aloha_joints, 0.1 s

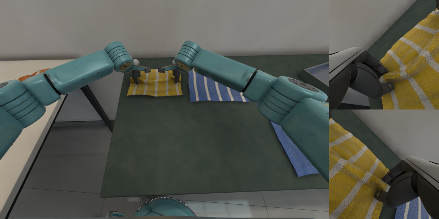R joints 81 13 -76 68 36 -68 58, 675 -54 16, 1 0 -100, 100 3 1, 3, tips 17 37 123, 21 54 125, 5 57 124. L joints 81 24 -76 78 38 -68 59, 669 129 17, 1 0 -100, -100 -3 -1, 3, tips 17 -35 123, 22 -54 125, 4 -52 125. Torso joints 206. Base. Head 0 55. Camera 183 0 468, 58 0 -82, 0 -100 0
[1.407, 0.427, -1.328, 1.353, 0.671, -1.184, 1.023, 0.03, 0.017, -0.035, 0.123, 0.022, -0.054, 0.125, 0.004, -0.052, 0.125, 1.420, 0.221, -1.332, 1.191, 0.635, -1.181, 1.008, 0.04, 0.017, 0.037, 0.123, 0.021, 0.054, 0.125, 0.005, 0.057, 0.124, 0.206, 0.000, 0.000, 0.000, 0.001, 0.958]

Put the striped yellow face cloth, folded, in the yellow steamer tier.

[1.402, 0.426, -1.331, 1.349, 0.674, -1.182, 1.022, 0.00, 0.017, -0.050, 0.118, 0.020, -0.041, 0.120, 0.005, -0.046, 0.122, 1.416, 0.220, -1.334, 1.192, 0.638, -1.184, 1.008, 0.00, 0.017, 0.049, 0.118, 0.020, 0.044, 0.121, 0.004, 0.053, 0.122, 0.205, 0.000, 0.000, 0.000, 0.001, 0.958]
